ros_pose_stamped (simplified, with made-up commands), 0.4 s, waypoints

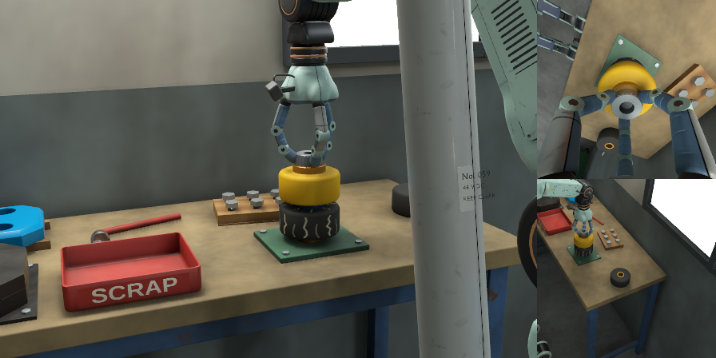R 472 87 157, -1 1 -100, 100 1 -1, 37, tips 0 -25 146, 22 15 146, -26 11 146. Base. Camera -443 477 377, 91 -32 -25, -33 -94 -2
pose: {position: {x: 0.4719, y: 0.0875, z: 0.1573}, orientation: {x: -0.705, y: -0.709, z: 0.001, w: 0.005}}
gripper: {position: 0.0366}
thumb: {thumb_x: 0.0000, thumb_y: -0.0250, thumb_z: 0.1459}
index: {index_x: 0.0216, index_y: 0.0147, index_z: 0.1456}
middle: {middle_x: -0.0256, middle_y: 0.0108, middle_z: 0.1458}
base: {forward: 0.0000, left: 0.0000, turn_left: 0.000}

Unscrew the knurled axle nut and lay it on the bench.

pose: {position: {x: 0.4736, y: 0.0873, z: 0.1582}, orientation: {x: -0.331, y: -0.944, z: -0.002, w: 0.006}}
gripper: {position: 0.0214}
thumb: {thumb_x: 0.0000, thumb_y: 0.0010, thumb_z: 0.1330}
index: {index_x: -0.0060, index_y: -0.0058, index_z: 0.1272}
middle: {middle_x: 0.0088, middle_y: -0.0015, middle_z: 0.1264}
base: {forward: 0.0000, left: -0.0001, turn_left: 0.000}
